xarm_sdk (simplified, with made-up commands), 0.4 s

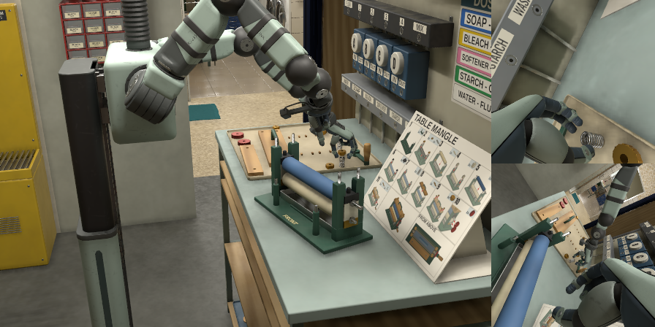R 481 -213 1108, 23 0 -97, 16 99 4, 13, tips 13 22 104, 13 57 105, 5 37 62, -8 34 55. L 670 159 906, 4 10 -99, -97 26 -1, 26, tips 13 -20 104, 20 -58 105, 5 -59 105, -8 -34 55. Base. Camera 76 -1542 1605, 15 92 -38, 98 -17 -3
right.set_servo_cartesian([480.7, -213.2, 1108.1, 177.5, 12.9, 170.2])
right.set_gripper_position(134)
right.move_thumb(13.0, 21.6, 104.0)
right.move_index(13.2, 56.9, 105.1)
right.move_middle(5.3, 36.9, 61.9)
right.move_ring(-8.3, 33.8, 55.4)
left.set_servo_cartesian([670.0, 159.0, 905.8, -179.2, 6.3, -104.9])
left.set_gripper_position(278)
left.move_thumb(12.5, -19.7, 104.1)
left.move_index(19.6, -58.5, 105.1)
left.move_middle(5.3, -59.0, 105.0)
left.move_ring(-8.4, -33.9, 55.3)
base.move(0.0, 0.0, 0.0)

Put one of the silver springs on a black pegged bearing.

right.set_servo_cartesian([480.5, -212.9, 1108.3, 177.5, 12.9, 170.2])
right.set_gripper_position(137)
right.move_thumb(12.7, 21.0, 104.1)
right.move_index(13.1, 56.8, 105.1)
right.move_middle(5.1, 37.1, 61.5)
right.move_ring(-8.3, 33.8, 54.7)
left.set_servo_cartesian([669.7, 159.9, 891.5, -179.1, 6.4, -104.8])
left.move_thumb(12.5, -19.7, 104.0)
left.move_middle(5.5, -58.8, 104.6)
left.move_ring(-8.4, -33.9, 54.5)
base.move(0.0, -0.2, 0.0)
